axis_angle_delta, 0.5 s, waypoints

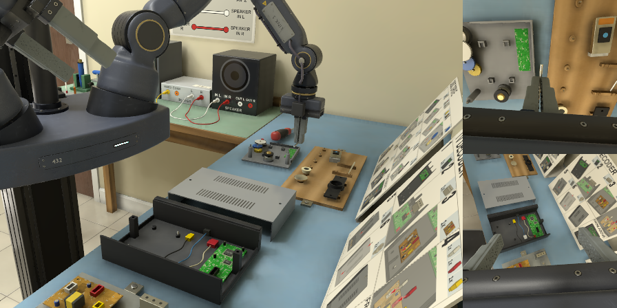R 415 -130 363, 24 70 -67, 95 -3 30, 110. L 310 547 73, 1 1 -100, 96 27 1, 3. Base. Camera 883 -364 454, -62 68 -38, 73 69 4

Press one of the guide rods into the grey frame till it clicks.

right position: 0.0 0.0 0.0
left position: -9.5 -1.3 -1.8; rotation: -0.04 0.02 1.00 6.3; gripper: 0.0
base: 0.0 0.0 0.0
